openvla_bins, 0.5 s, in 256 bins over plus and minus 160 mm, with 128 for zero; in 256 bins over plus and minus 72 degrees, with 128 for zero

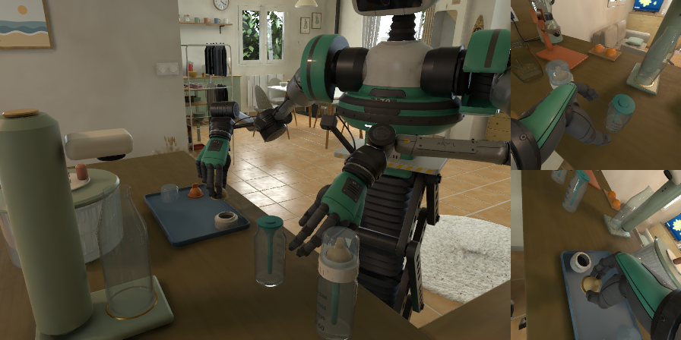R -94 55 947, -1 94 33, -23 32 -92, 27, tips 15 25 124, 23 67 125, 7 67 125, -10 40 60, -21 40 54. L 84 114 646, -58 71 40, 22 -34 92, 79, tips 15 1 124, 24 -93 126, 6 -94 125, -10 -41 65, -22 -39 59. Base. Camera 429, -1 -95 -32

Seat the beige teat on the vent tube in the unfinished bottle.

159 109 37 127 132 128 30 128 128 128 128 128 128 128 128 128 128 129 127 128 128 127 110 159 145 135 121 148 210 128 128 128 128 128 128 128 128 128 128 129 129 128 128 128 128 128 128
